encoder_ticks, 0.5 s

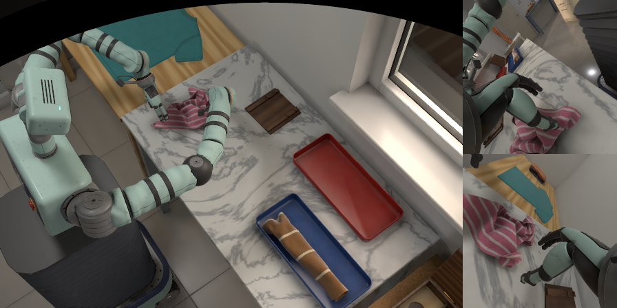R joints 89 27 -74 57 120 -58 -15, 619 31 95, 1 2 -100, 34 94 3, 64, tips 13 1 104, 17 78 105, 3 78 105. L joints 82 71 -81 114 125 -49 -27, 437 128 94, 0 -3 -100, -4 100 -3, 64, tips 12 -1 105, 18 -77 106, 4 -78 105. Torso joints 223. Base. Camera 78 -982 1694, 26 44 -86, 83 -56 -4
3065,2360,1207,2693,3416,1387,1877,64,13,1,104,17,78,105,3,78,105,2984,2853,1125,3343,3473,1490,1737,64,12,-1,105,18,-77,106,4,-78,105,223,0,0,2048

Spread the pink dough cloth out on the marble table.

2990,2262,1228,2560,3381,1431,1767,47,13,15,105,17,67,105,3,73,105,2877,2811,1109,3298,3387,1555,1669,54,12,-6,105,18,-74,105,4,-74,105,223,0,0,2048
